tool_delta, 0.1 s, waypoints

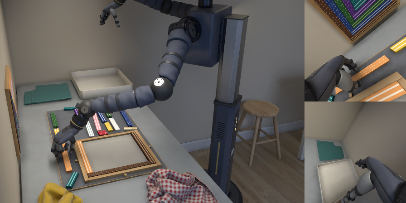R -243 373 1952, 0 100 0, -88 0 47, 96, tips 15 -12 123, 21 106 124, 4 106 125, -13 107 122, -28 104 102. L -358 771 1199, 0 100 0, 93 0 36, 27, tips 15 -26 124, 24 -68 125, 6 -68 125, -10 -40 66, -21 -39 60. Base. Camera 804, 1 40 91, 100 -1 0

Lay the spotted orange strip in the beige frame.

R500501501 L500501507501501500499t500500500i500499501m500500500r500500500l500500499 B500500500
